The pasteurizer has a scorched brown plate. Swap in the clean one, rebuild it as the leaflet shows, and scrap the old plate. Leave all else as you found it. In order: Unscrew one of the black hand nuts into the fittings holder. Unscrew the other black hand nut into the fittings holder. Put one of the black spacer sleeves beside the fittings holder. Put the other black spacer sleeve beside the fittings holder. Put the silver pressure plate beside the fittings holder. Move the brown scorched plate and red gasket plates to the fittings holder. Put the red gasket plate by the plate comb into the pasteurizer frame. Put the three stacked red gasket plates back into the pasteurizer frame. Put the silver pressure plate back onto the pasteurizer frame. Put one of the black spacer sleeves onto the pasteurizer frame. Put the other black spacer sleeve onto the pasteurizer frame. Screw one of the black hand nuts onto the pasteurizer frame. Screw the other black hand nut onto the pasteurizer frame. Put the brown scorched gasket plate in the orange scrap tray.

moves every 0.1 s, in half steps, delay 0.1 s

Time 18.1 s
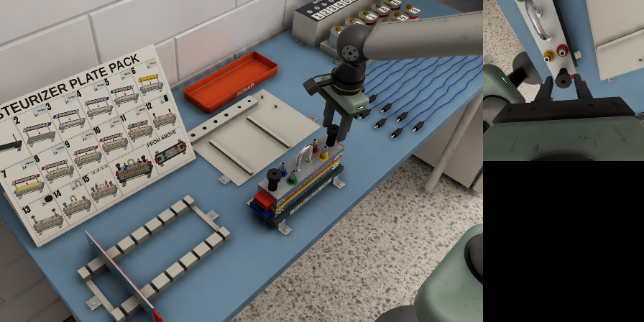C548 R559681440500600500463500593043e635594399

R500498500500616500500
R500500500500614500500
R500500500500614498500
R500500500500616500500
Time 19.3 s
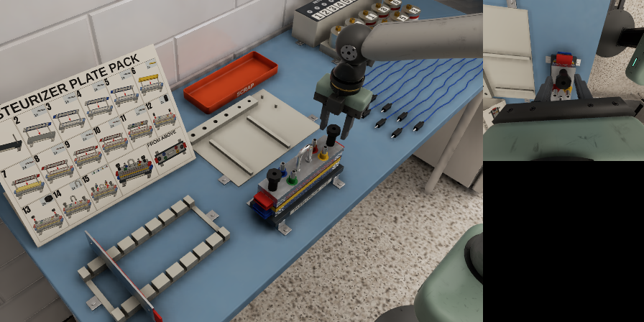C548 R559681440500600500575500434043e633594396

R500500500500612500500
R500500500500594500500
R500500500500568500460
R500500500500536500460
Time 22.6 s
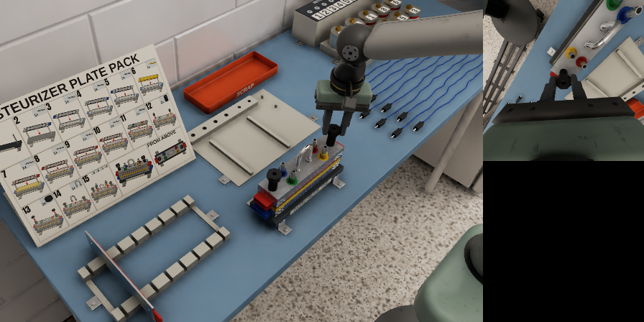C548 R559681440500600500400500503029e635594401

R502500504500552498500
R500500500500594500500
R500500498500612500500
R500500500500614500500
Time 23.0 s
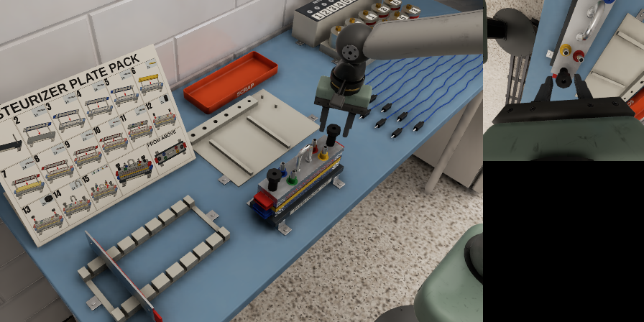C548 R559681440500600500408500540043e635594400

R500500500500616500500
R500500500500616500500
R500500500500616500500
R500500500500616500500
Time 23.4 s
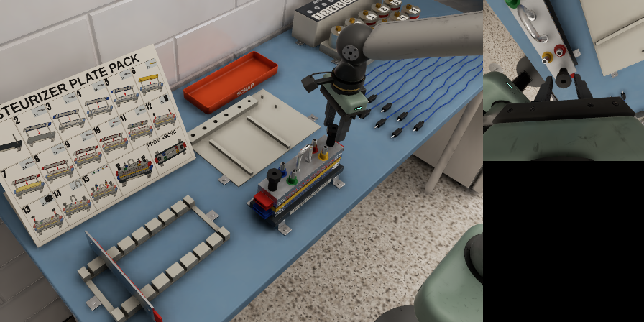C548 R559681440500600500473500596043e635594399

R500500500500616500500
R498500500500614500500
R498500500500614500500
R500500500500616500500
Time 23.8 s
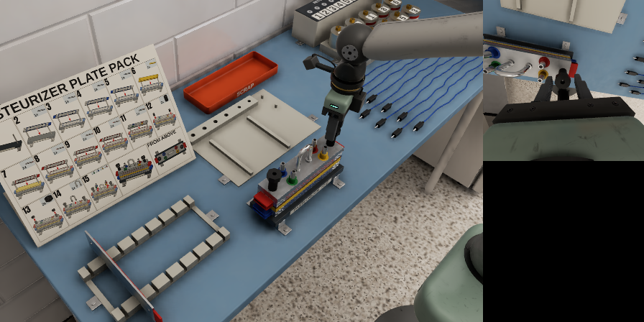C548 R559681440500600500558500581043e634594398

R502500500500616500500
R500500500500616500500
R500500500500616500500
R500500500500616500500
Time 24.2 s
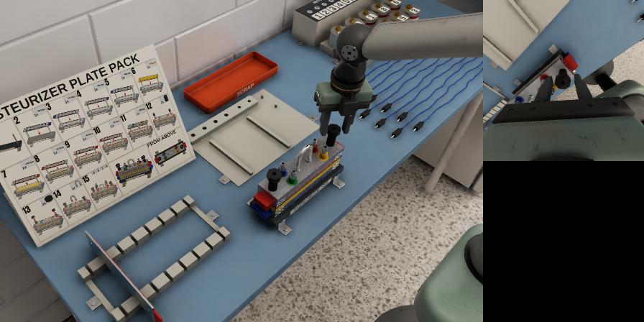C548 R559681440500600500600500506043e633594397

R500500500500616500500
R500500500500616500500
R500500500500616500500
R500500500500612500500
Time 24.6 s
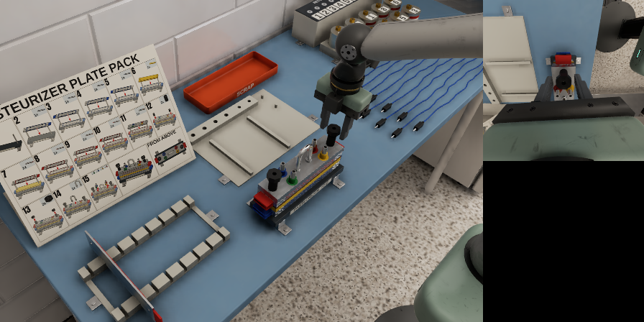C548 R559681440500600500567500426043e632594396

R500500500500592500500
R500500500500568500460
R500500500500536500460
R500500500500504500460
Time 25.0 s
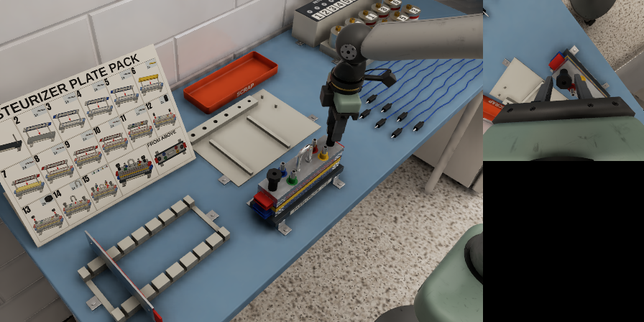C548 R559681440500600500502500400041e632594395

R500500502502454500500
R500500502502410502500
R500500502500392502500
R500500500500390500500
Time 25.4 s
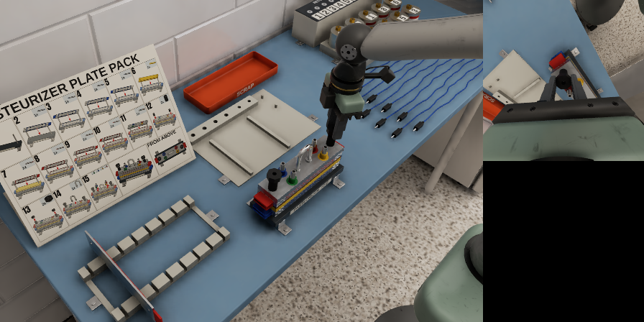C548 R559681440500600500532500405029e632594395

R500500500500390500500
R500500500500388500500
R500500500500388500500
R502500500500390500500
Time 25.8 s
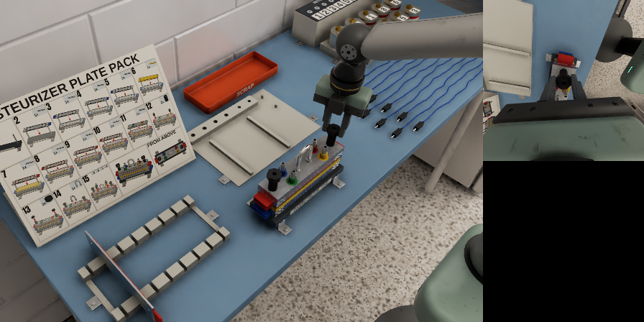C548 R559681440500600500593500462029e633594396

R502500500500390500500
R502500500500388500500
R502500500500388500500
R502500500500390500500
